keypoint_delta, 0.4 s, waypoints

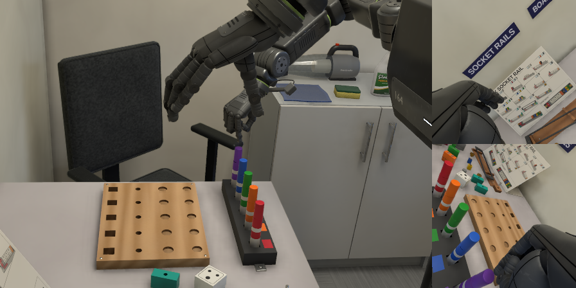R 100 554 1191, 0 100 0, -74 0 -67, 0, tips 18 37 67, 14 41 105, 5 36 63, -8 34 56, -19 32 50. L 17 233 578, 0 100 0, 99 0 13, 81, tips 13 10 103, 18 -89 104, 3 -90 105, -11 -90 102, -24 -88 86. Base. Camera 720, 3 43 90, 100 -7 0

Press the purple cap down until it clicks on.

R499507501t500500500m500500501r500500500l500500500 L500500500499501501499501501 B500500500
